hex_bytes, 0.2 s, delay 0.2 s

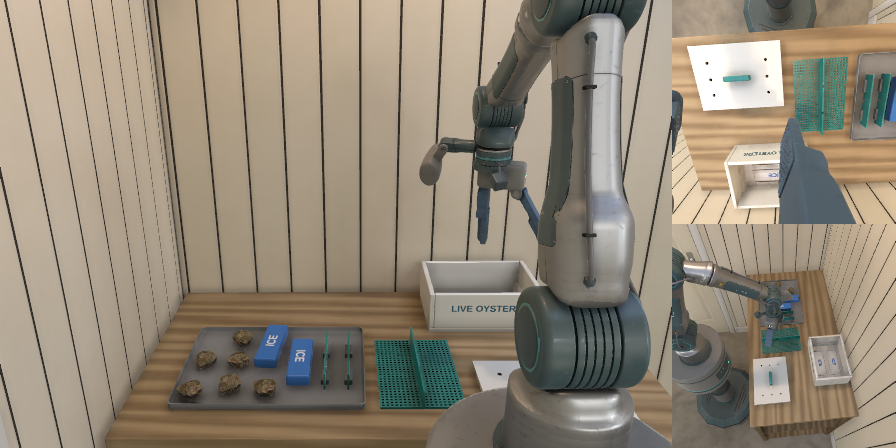R 285 418 1045, 0 100 0, -93 0 37, 90. Base. Camera 755, -1 35 94, 100 2 0

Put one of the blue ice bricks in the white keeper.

7FB7FE92D800800800000800800800
